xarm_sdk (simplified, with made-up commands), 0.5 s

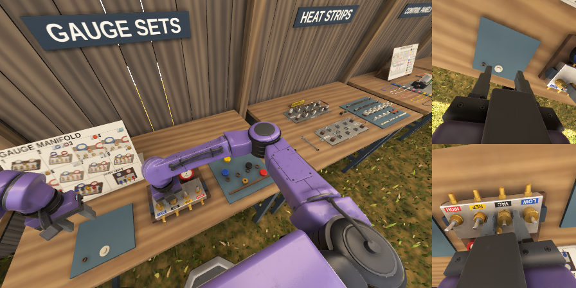R 419 32 67, 0 0 -100, -11 99 0, 36. L 427 305 143, 0 0 -100, 19 -98 0, 50. Base. Camera 124 -32 643, 64 -28 -72, -40 -92 0
right.set_servo_cartesian([418.6, 31.9, 67.4, -179.8, -0.2, -173.8])
right.set_gripper_position(328)
left.set_servo_cartesian([427.0, 305.3, 142.8, -179.8, 0.1, 11.2])
left.set_gripper_position(453)
base.move(0.0, 0.0, 0.0)

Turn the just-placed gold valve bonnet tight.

right.set_servo_cartesian([418.4, 32.2, 68.0, -179.8, -0.2, -108.0])
left.set_servo_cartesian([427.0, 305.2, 142.9, -179.8, 0.1, 11.2])
